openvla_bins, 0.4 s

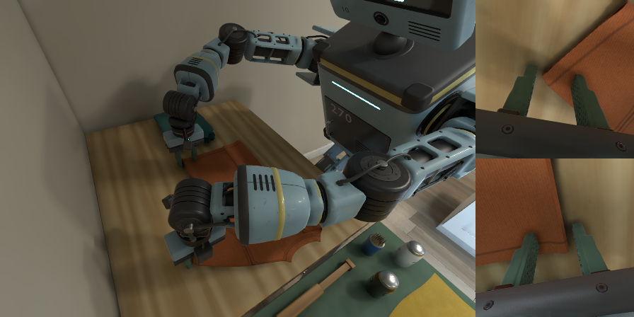R -171 7 735, -8 73 68, -85 31 -42, 40. L -92 229 508, -8 72 69, 85 -32 43, 40. Base. Camera 536, 8 -73 -68

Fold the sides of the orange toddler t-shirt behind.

128 132 131 128 128 128 92 128 131 131 128 128 128 93 128 128 128
